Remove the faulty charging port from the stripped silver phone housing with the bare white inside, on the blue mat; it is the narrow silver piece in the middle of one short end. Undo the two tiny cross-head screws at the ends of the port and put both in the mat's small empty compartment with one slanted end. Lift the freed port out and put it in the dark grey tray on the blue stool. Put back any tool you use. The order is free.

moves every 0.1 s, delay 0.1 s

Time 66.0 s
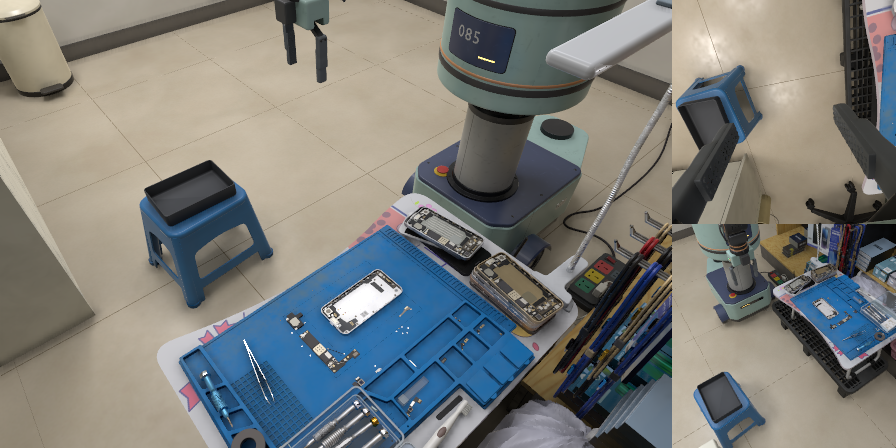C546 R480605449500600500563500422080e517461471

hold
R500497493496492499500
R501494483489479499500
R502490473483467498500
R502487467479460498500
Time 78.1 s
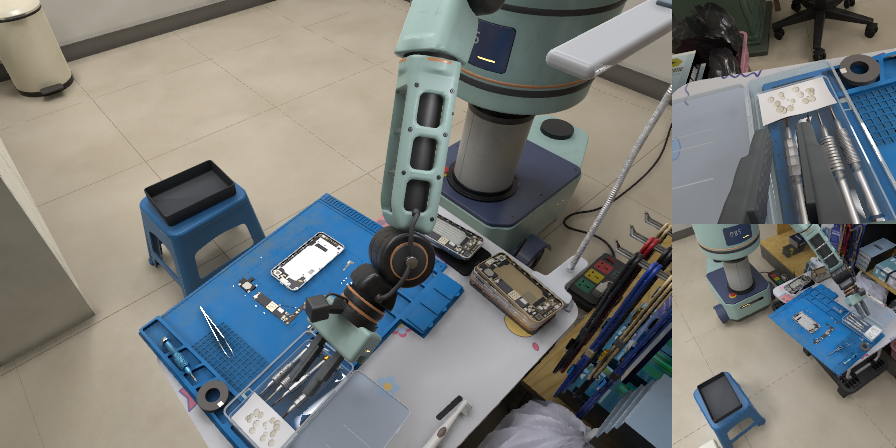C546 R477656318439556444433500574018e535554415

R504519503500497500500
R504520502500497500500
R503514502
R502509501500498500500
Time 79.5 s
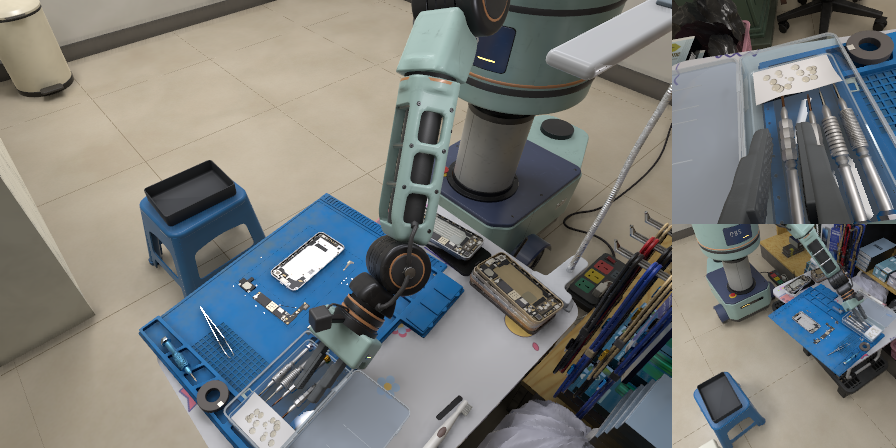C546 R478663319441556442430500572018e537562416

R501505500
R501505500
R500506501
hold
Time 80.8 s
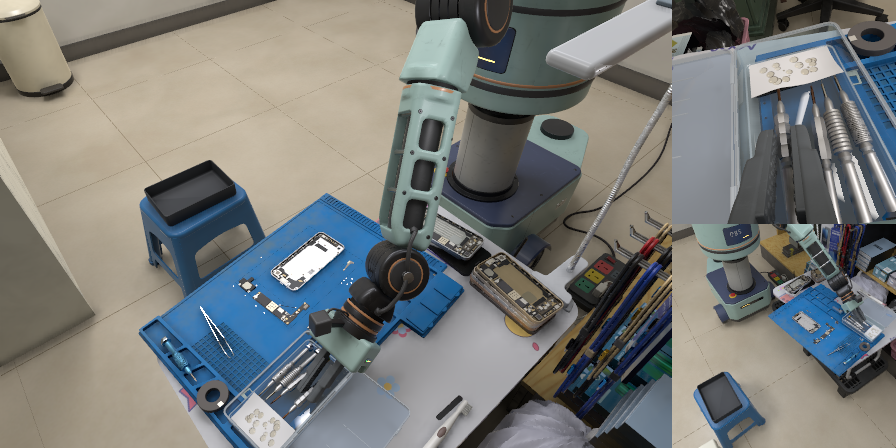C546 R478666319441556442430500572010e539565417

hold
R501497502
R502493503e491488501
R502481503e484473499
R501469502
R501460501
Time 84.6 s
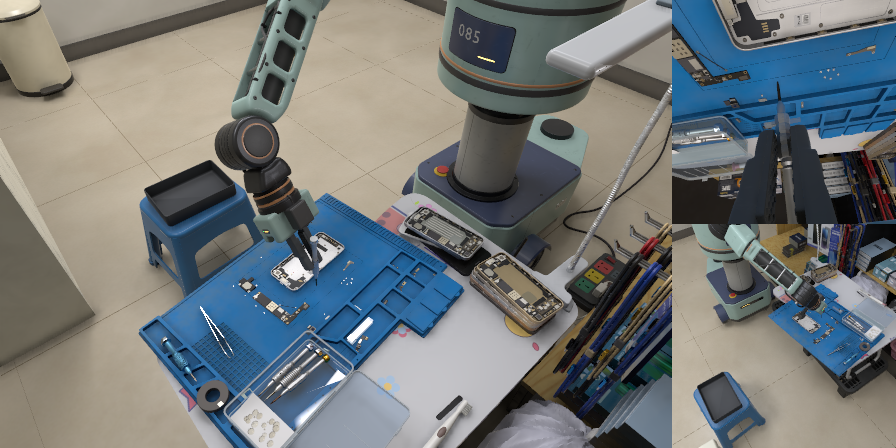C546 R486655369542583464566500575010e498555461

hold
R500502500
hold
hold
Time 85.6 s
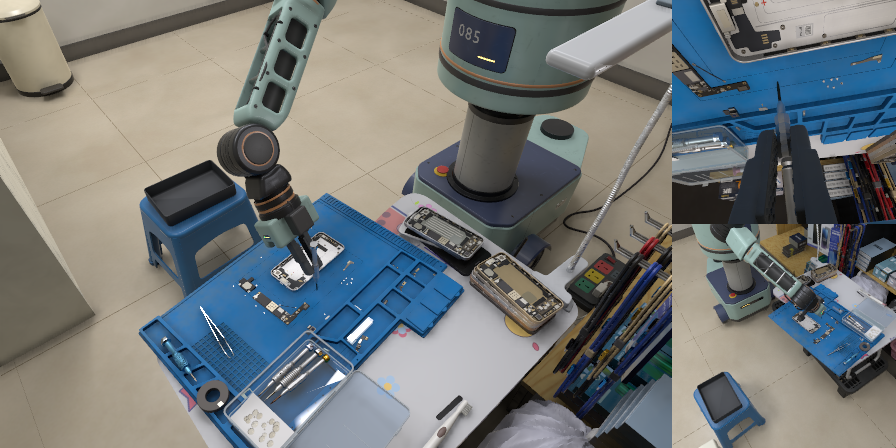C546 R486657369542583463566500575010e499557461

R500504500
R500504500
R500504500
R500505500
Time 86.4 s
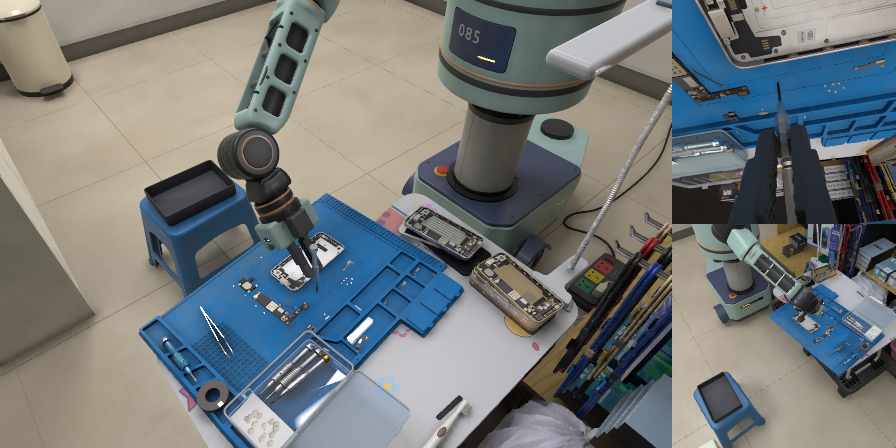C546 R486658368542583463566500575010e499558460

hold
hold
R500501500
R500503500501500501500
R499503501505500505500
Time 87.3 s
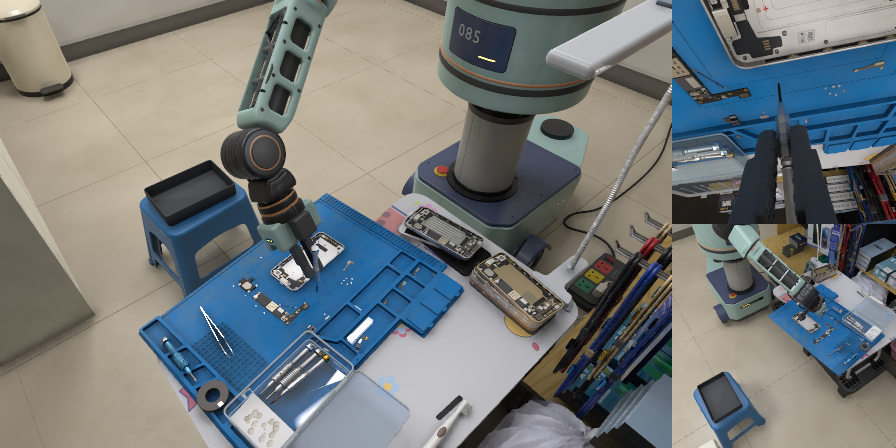C546 R486658369535589470566500575010e499551456

R495504505515500518500
R495503506516500518500
R494503506516500518500
R494503506516500518500
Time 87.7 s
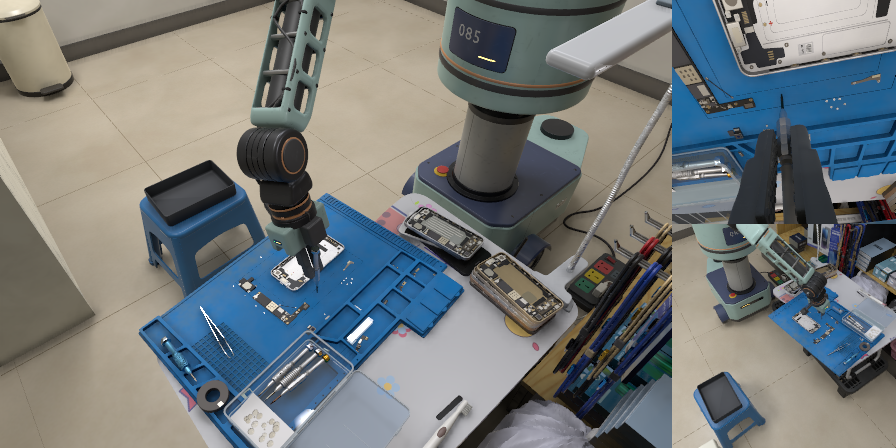C546 R484659370516598486566500575010e502541446

R494502505515500518500
R494502505511500514500
R494502506507500509500
R493502507
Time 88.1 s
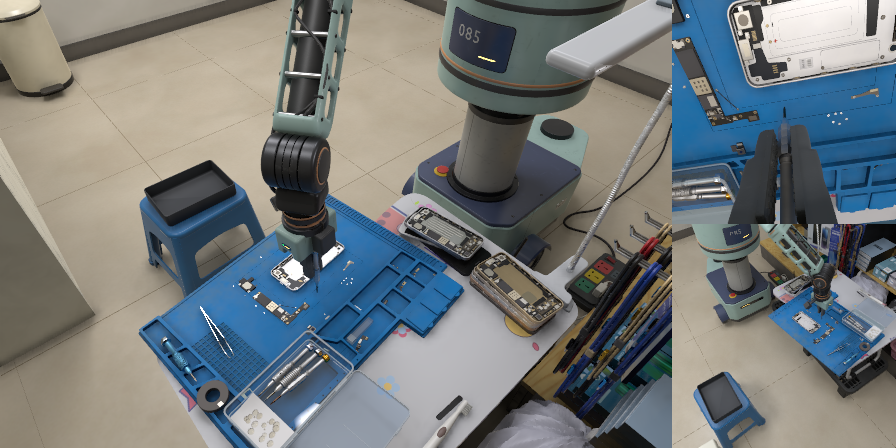C546 R483659371503600498566500575010e507535437

R493502507
R494502507
R494502506
R495502505
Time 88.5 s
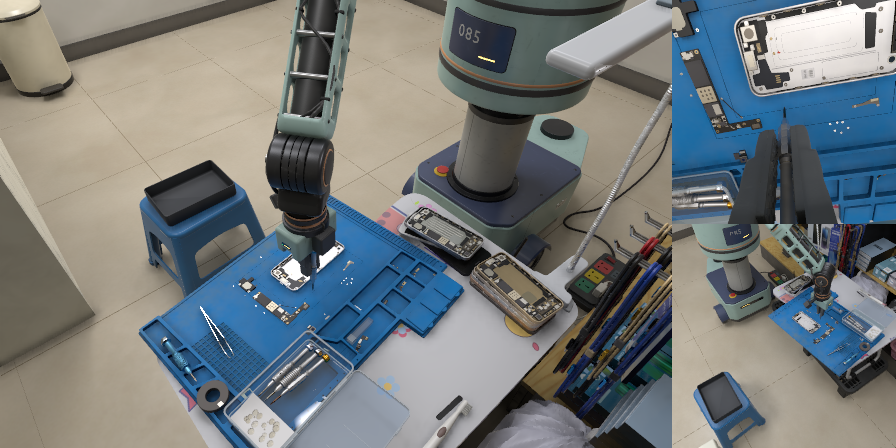C546 R482659372500600499566500575010e507535438

hold
hold
hold
R499498502
R499494502
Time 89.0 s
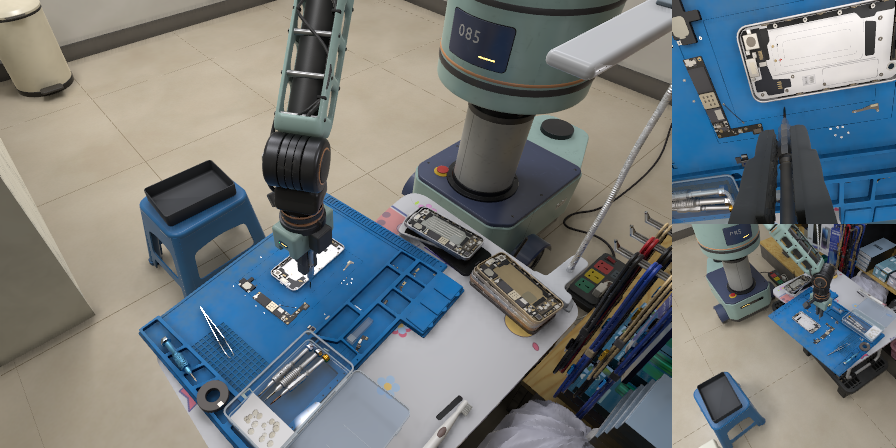C546 R481659373501600499566500575010e507535438

R496489502
R492486501
R481488502
R473492502
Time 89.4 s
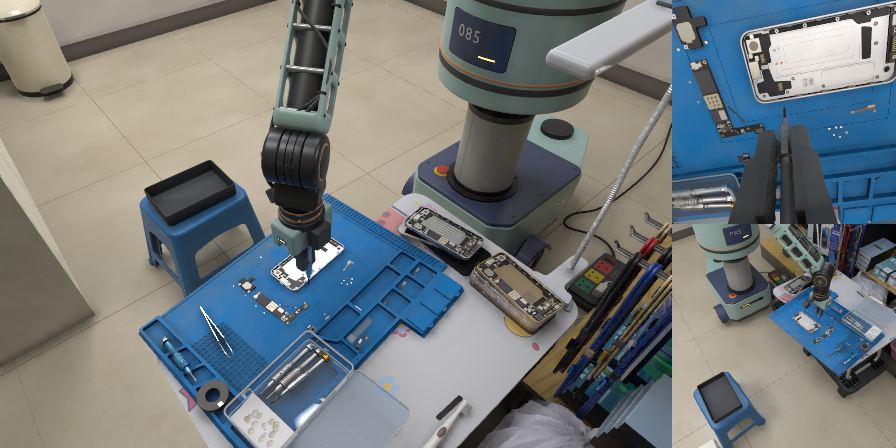C546 R479656373500600500566500575010e506533439

R473498503
R478503503
R487505502
hold
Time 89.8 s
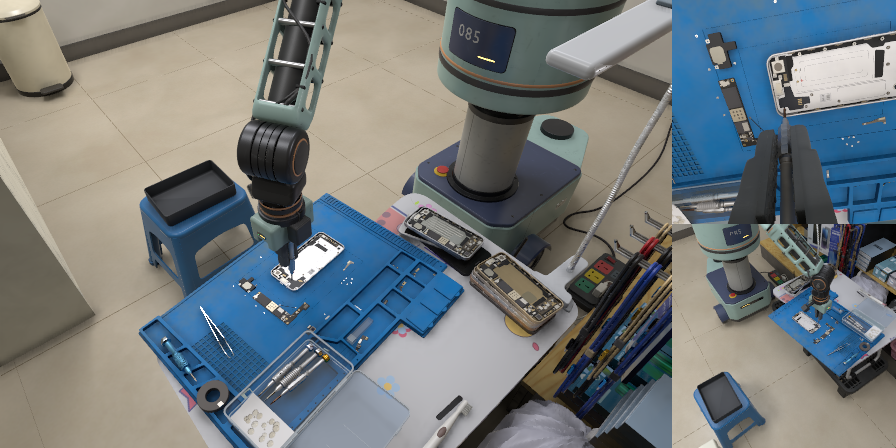C546 R471656374500600500566500575010e505537440

hold
hold
hold
R500499500500523500500e500500500
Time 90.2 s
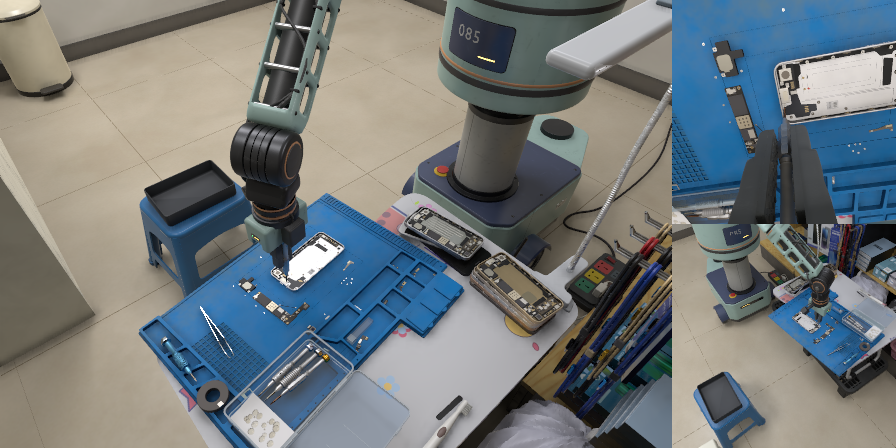C546 R471656374500600500566500575010e506538440

R501499500500546500500
R501499500500566500500
R501499500500574500500
R501499500500578500500
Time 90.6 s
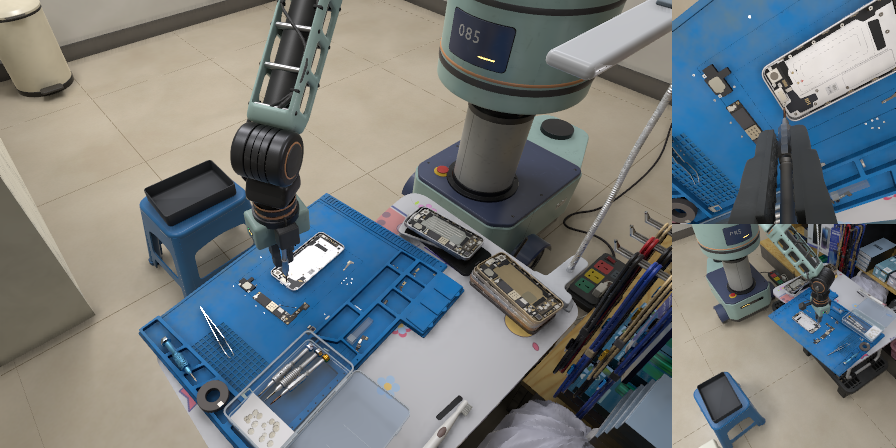C546 R471656374500600500595500531010e507536438

R500499500500579500500
R500499500500579500500
R500499500500575500500
R500499500500556500500
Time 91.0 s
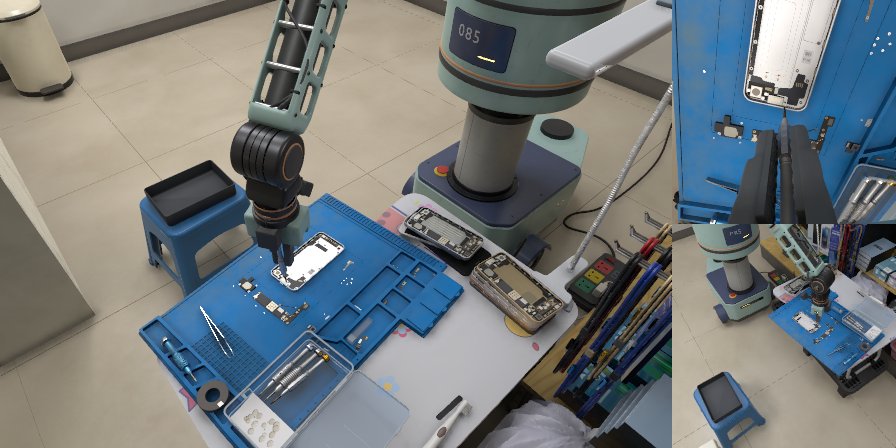C546 R471656374500600500583500444010e509534434

R500499500500534500500
hold
hold
hold
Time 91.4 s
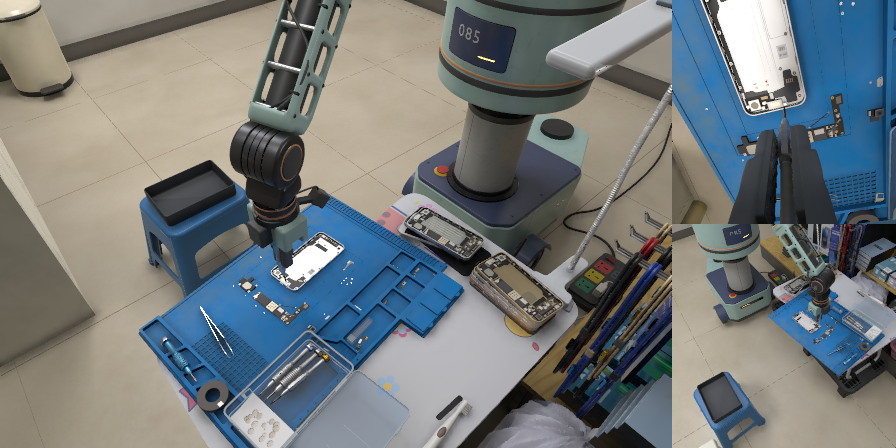C546 R471656374500600500569500428010e510533433

hold
R501499500500524500500
R501499499500548500500e505497494
R501499499500569500500
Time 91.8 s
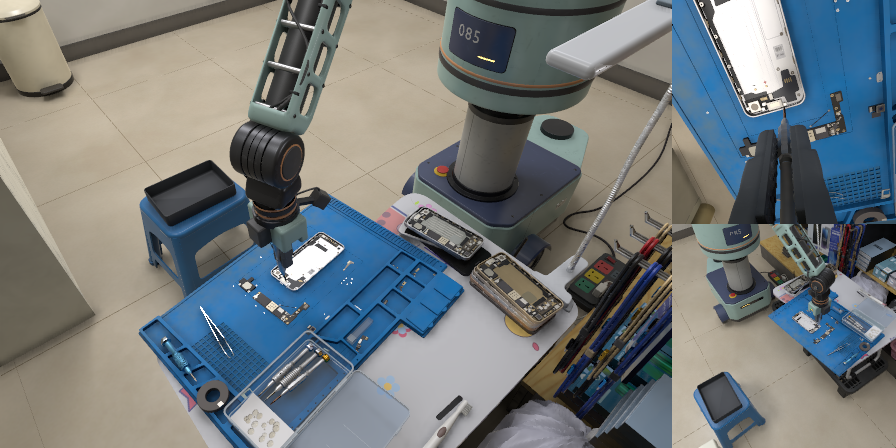C546 R471656374500600500548500412010e511533432

R501500499500578500500
R500500500500582500500
R500500500500583500500
R499499500500583501500
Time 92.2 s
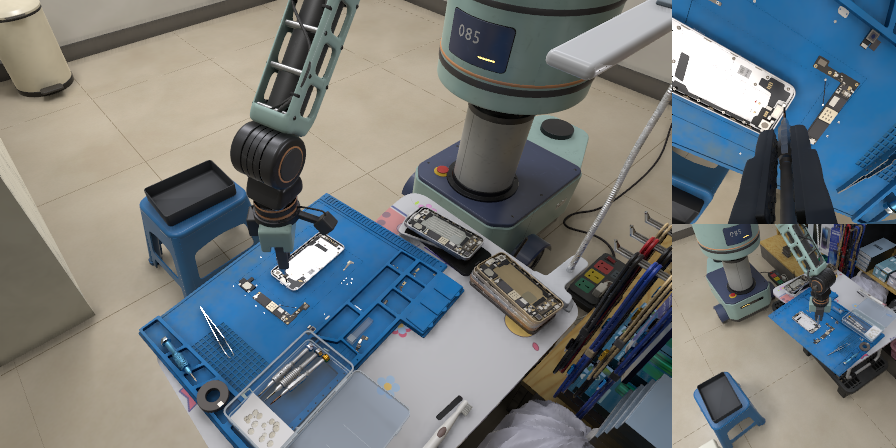C546 R471656374500600500466500406010e514532428

R500499499500579501500
R500499499500559500500
R500499499500536500500
hold
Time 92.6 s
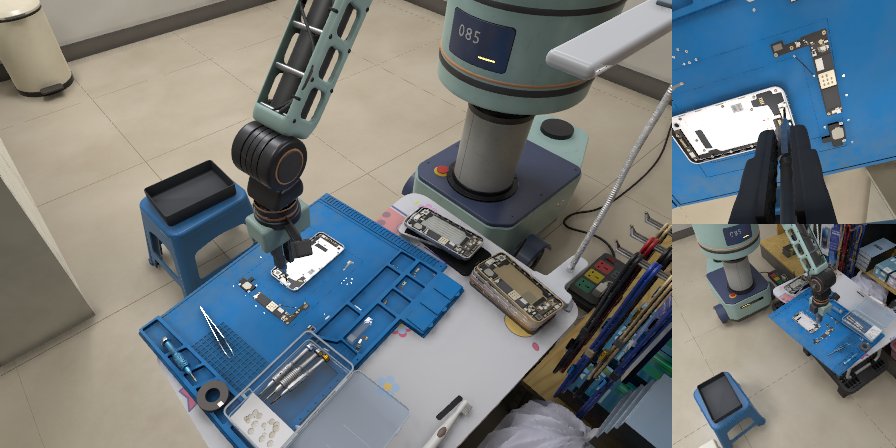C546 R471656374500600500420500440010e518531424

hold
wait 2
R500500501
R500502501
hold
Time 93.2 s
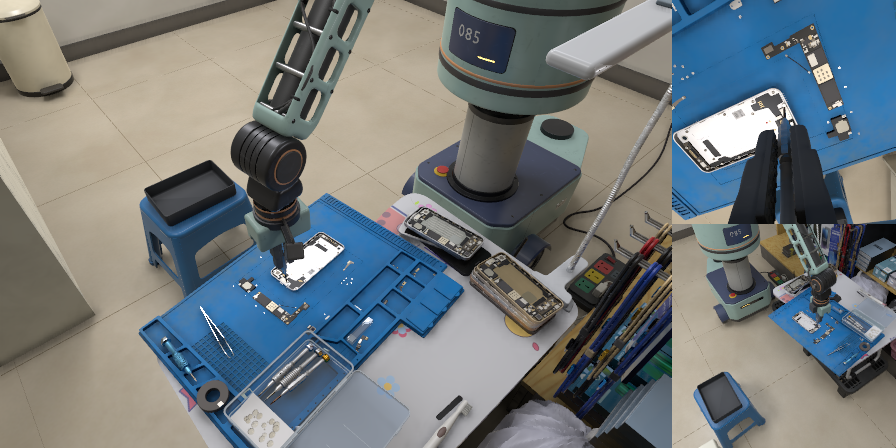C546 R471656374500600500417500444010e518531424

R501503501
hold
R501502500
R500502500
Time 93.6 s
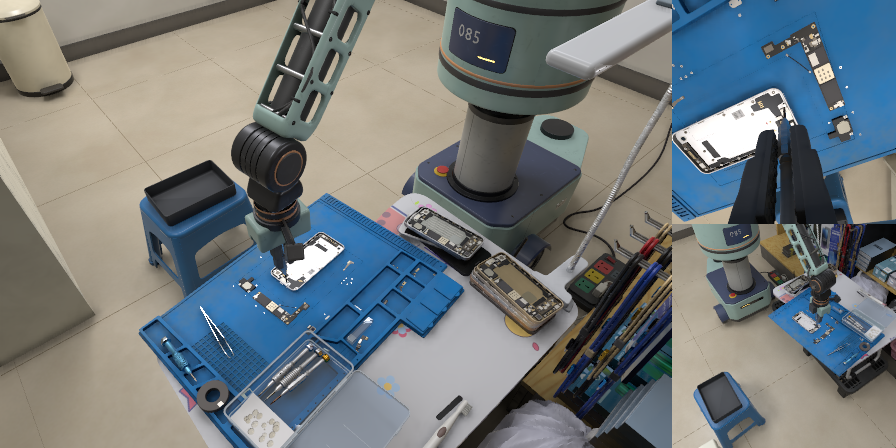C546 R471657374500600500417500444010e518532424

hold
hold
hold
hold
hold
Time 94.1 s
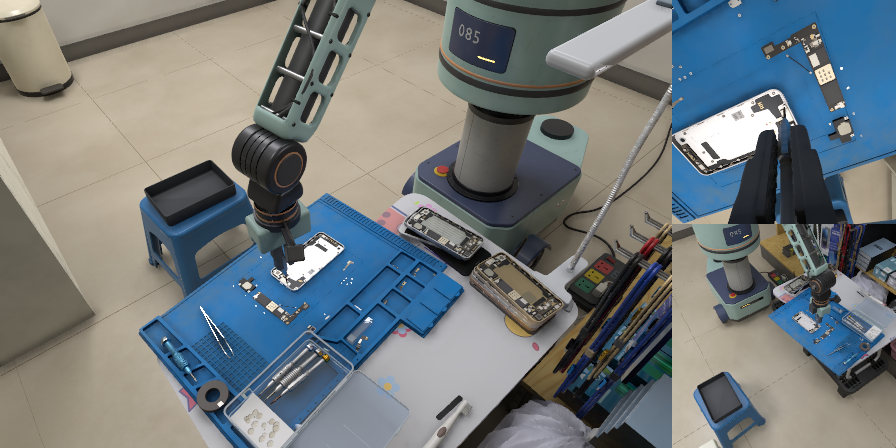C546 R471658374500600500417500444010e518532424

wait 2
R500501500
R500502500500498500500
R500503500500496500500
R501505501500494500500
R501506501500492500500
hold
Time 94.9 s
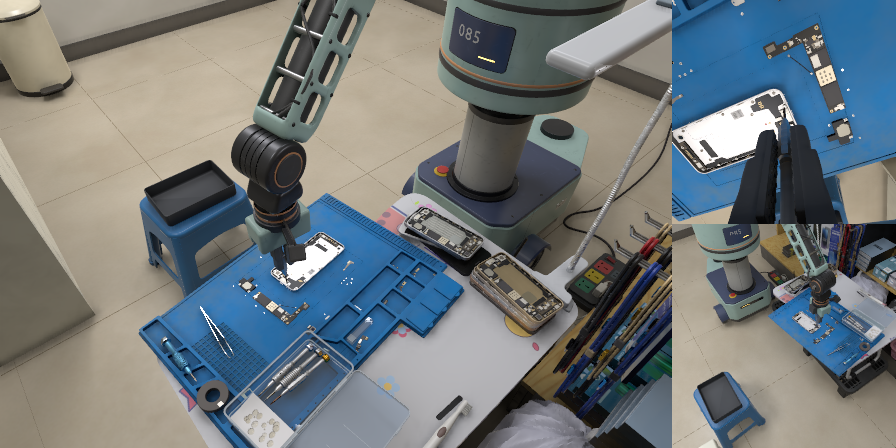C546 R471658374500600500421500439010e518533424

hold
hold
hold
hold
R501506501500486500500e496505504
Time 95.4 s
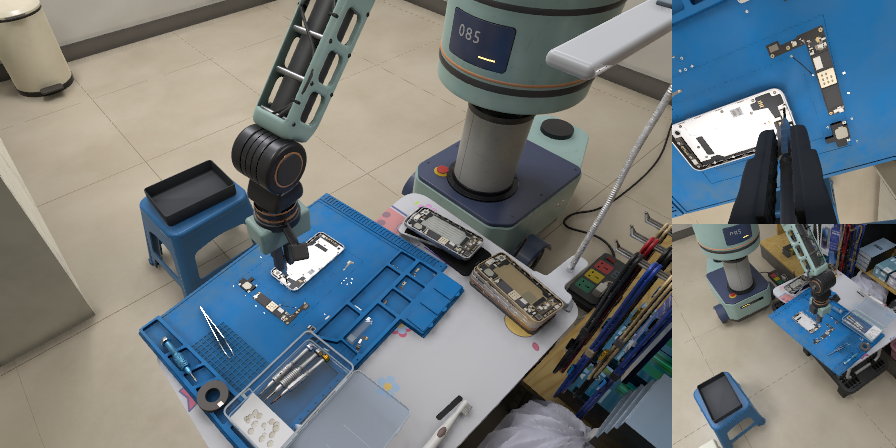C546 R471658374500600500422500438010e518533424

R501506501500473500500e494505507
R501506501500461500500e491506510
R501506501500456500500e492506509
R501506501500455500500
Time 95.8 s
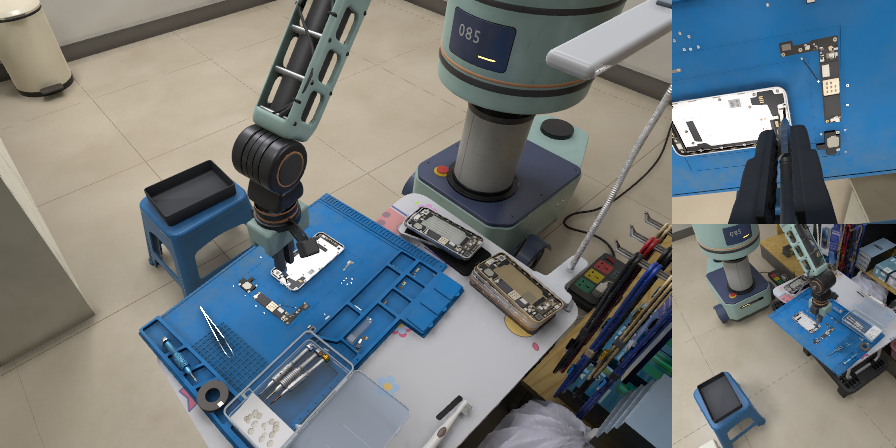C546 R471658374500600500445500416010e516533427

R501506501500454500500
R501506501500454500500
R501506501500456500500
R501506501500467500500
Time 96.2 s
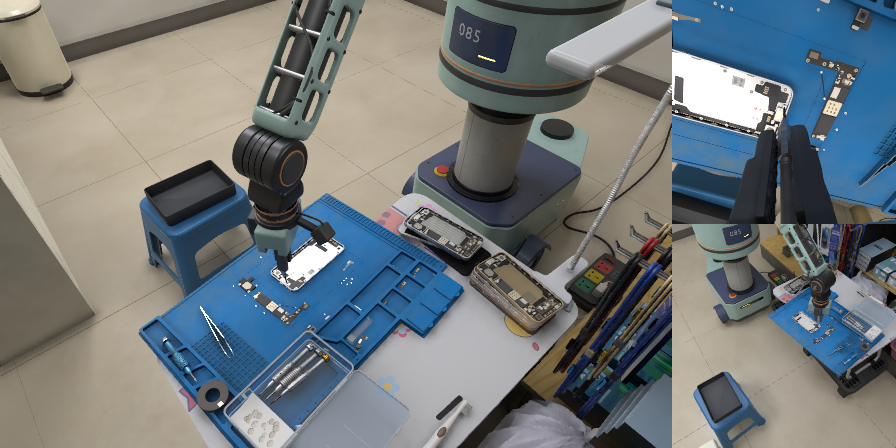C546 R471658374500600500489500401010e514533429

R501506501500480500500
hold
hold
hold
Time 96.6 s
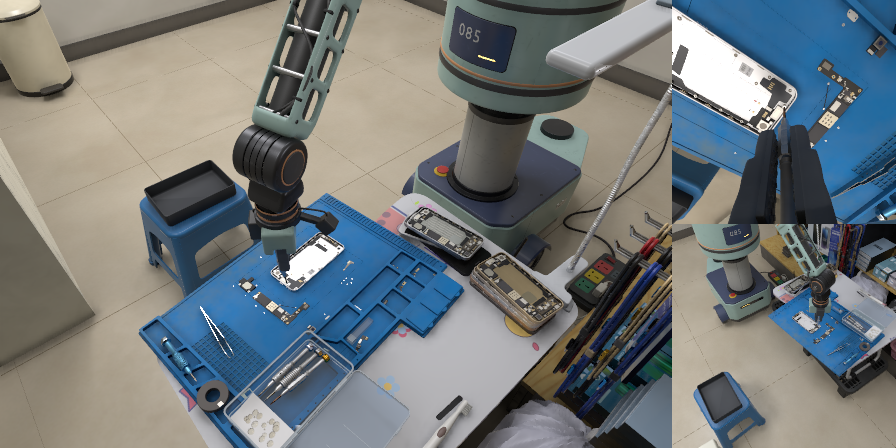C546 R471658374500600500506500400010e513533429

hold
R501505500500498500500
R501503500500497500500
R501502500500496500500
R501501500500494501500
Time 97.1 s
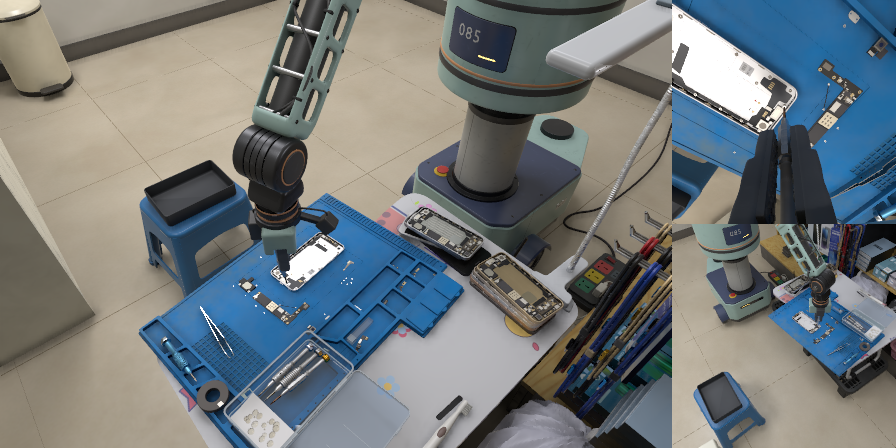C546 R471658374500600500508500400010e513533429

R501500500499488503500
R502500500499482505500
R502500500498476506500
R502500500498474506500
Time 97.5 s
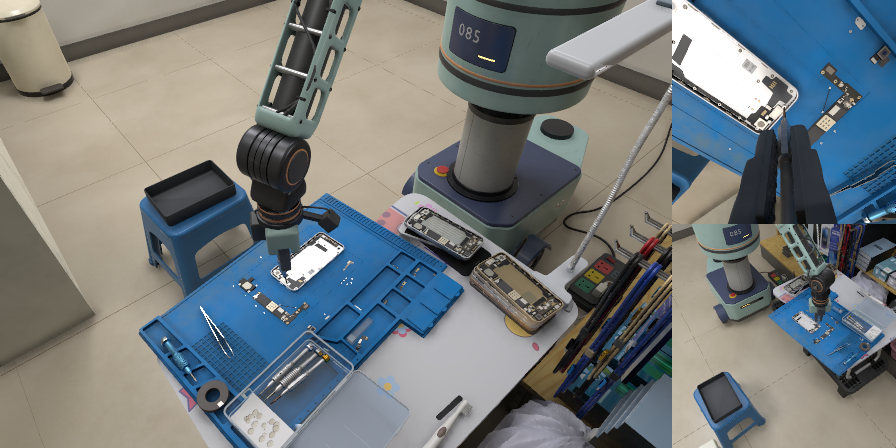C546 R472658374495600499523500403010e513531429

R502500500498480505500
R501500500499488503500
hold
hold
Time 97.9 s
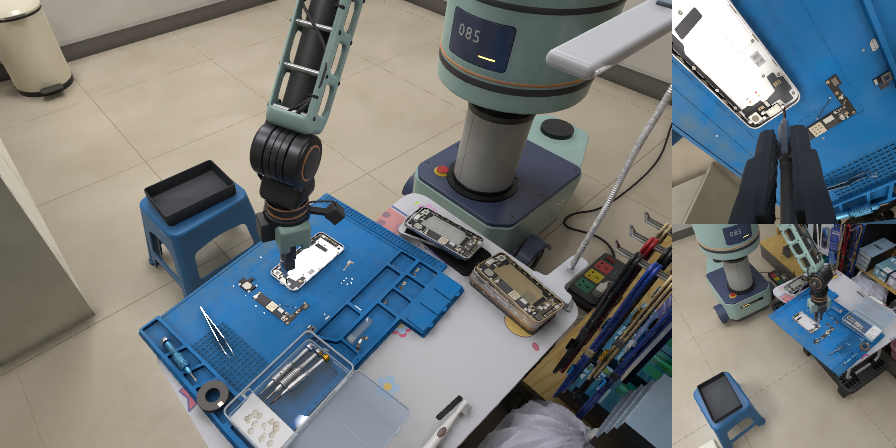C546 R472658374492600496539500408010e513528429

R500500500500499500500
hold
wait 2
R500500501500498500500
R500500502500496500500
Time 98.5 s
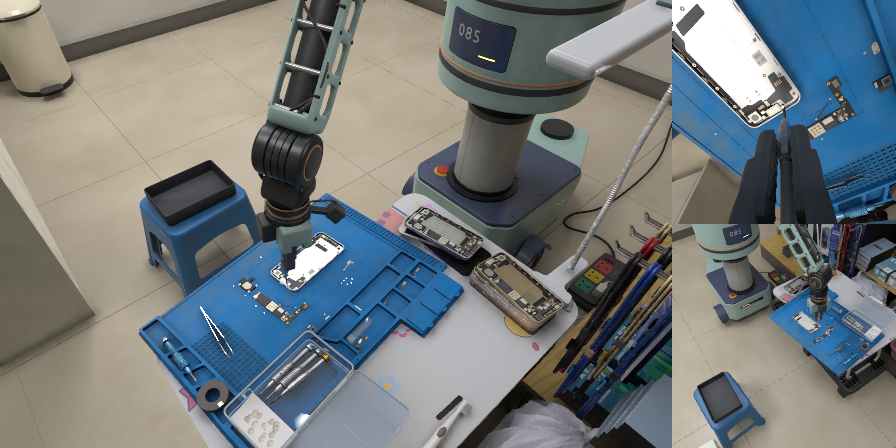C546 R472658374492600496541500409010e513528429

hold
hold
hold
hold
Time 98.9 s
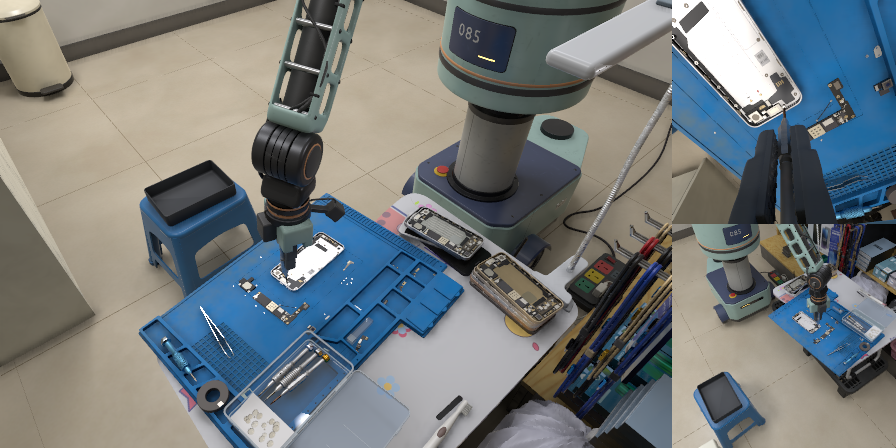C546 R472658374492600496544500410010e513528430

hold
R499500500500497500500
R499500500500494500500
R499500500500493500500
R499501500500493500500
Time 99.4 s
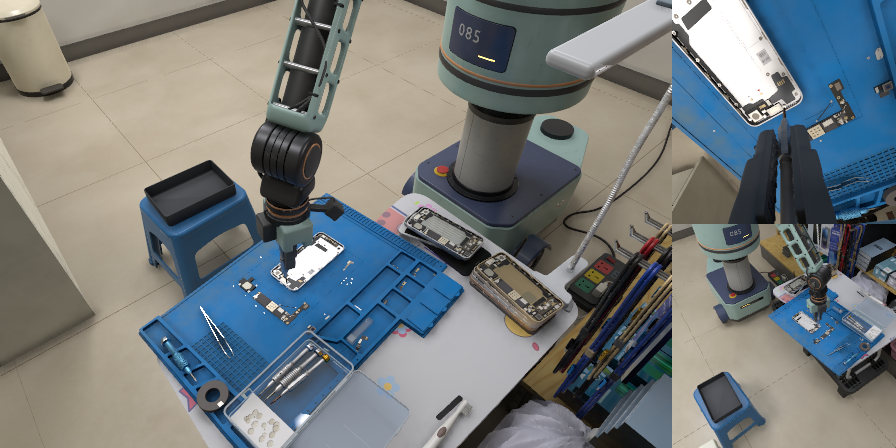C546 R472658374492600496548500412010e512528430

R500501500
hold
hold
hold
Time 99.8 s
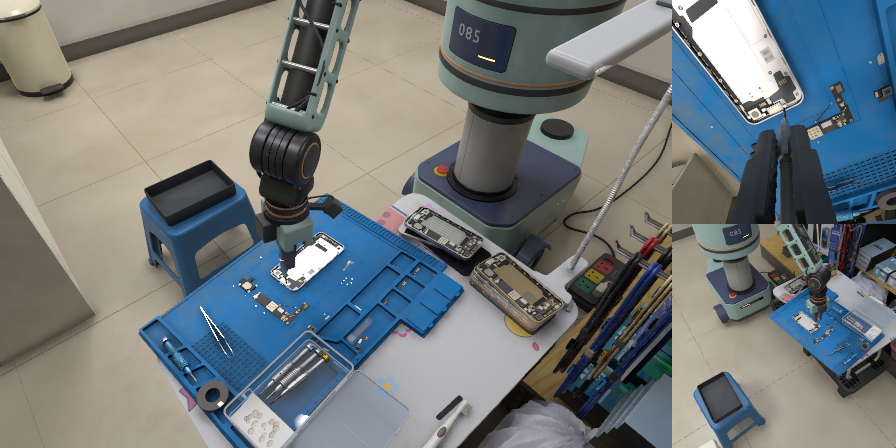C546 R472658374492600495551500414010e512528431

hold
R501499500
R501498500
hold
R501499500
R501500500
R501502500
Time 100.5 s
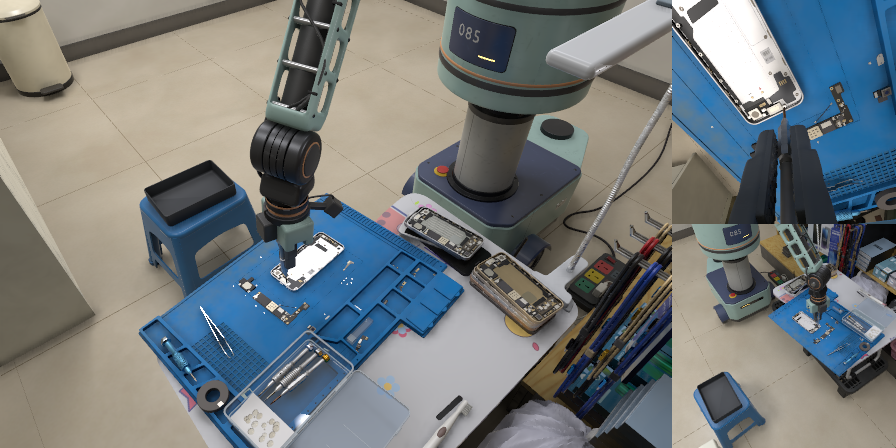C546 R472657375492600495551500414010e512528431

hold
hold
hold
R500501500
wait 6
R500501500500488500500
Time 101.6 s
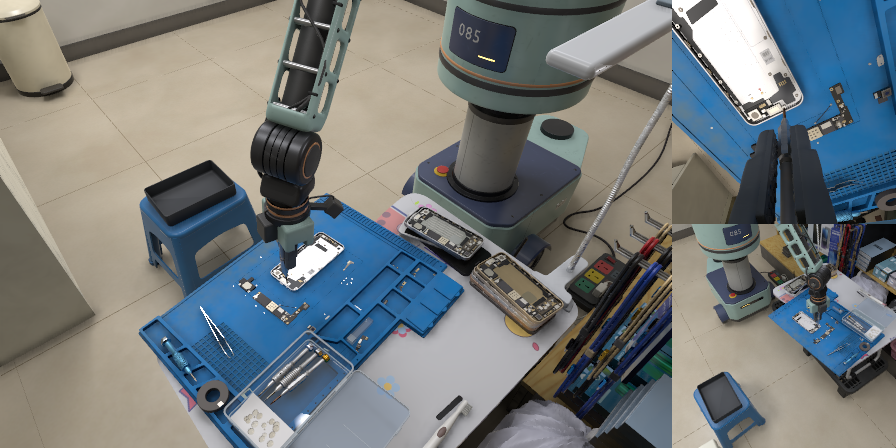C546 R472658374492600495551500414010e512528431

R499501501500476500500
R499501501500465500500
R499501501500461500500
R499501501500459500500e484508519
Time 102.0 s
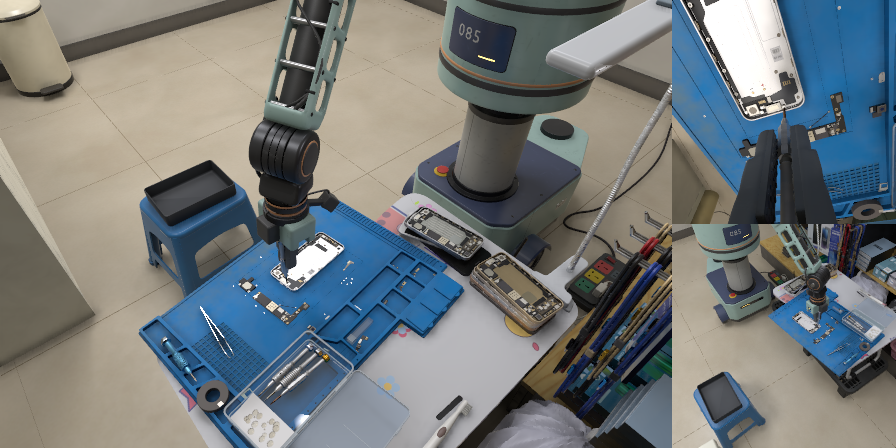C546 R472658375494600494573500432010e509529434

R499501501500459500500
R499501501500459500500
R499501501500459500500
R499501501500459500500
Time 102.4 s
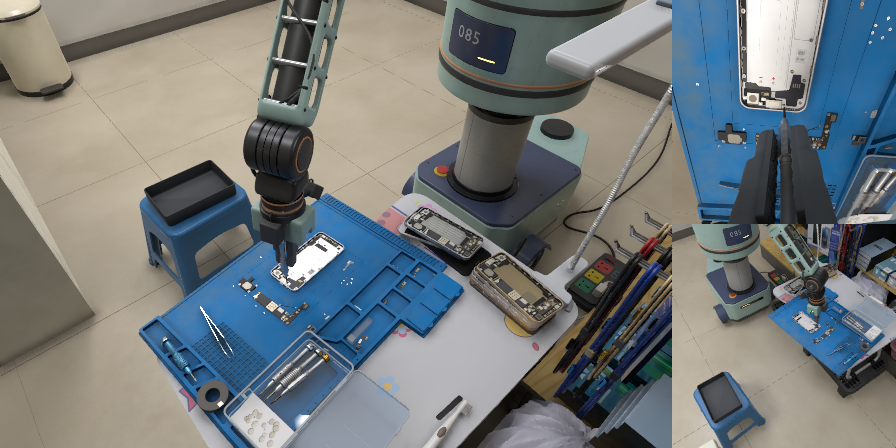C546 R472658375497600492596500473010e506531439

R498501501500459500500
R498501500500459500500
R499501500500458500500
R499501500500458500500
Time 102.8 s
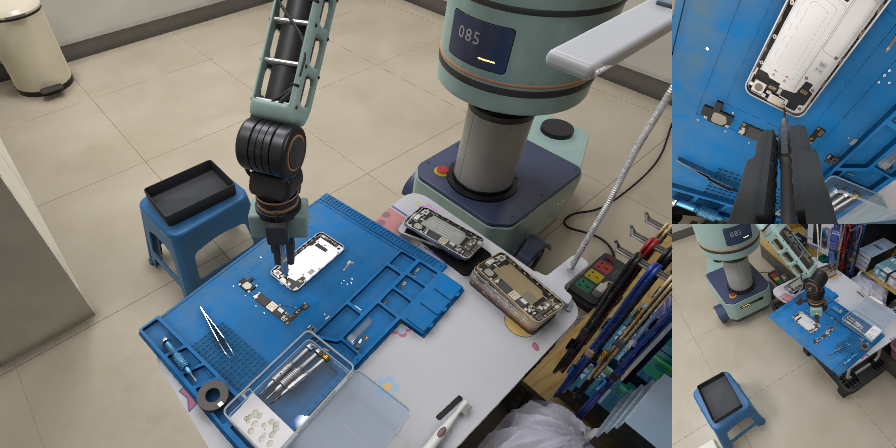C546 R471658375501600491600500510010e503535443

R499501500500460500500
R499501500500471500500
hold
R500501501500492500500
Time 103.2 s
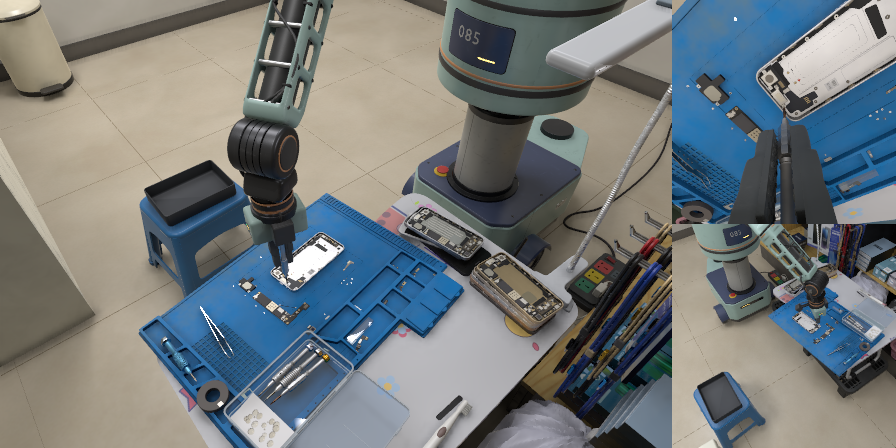C546 R471658375504600492590500543010e503538444

hold
hold
hold
R499501500500487500500
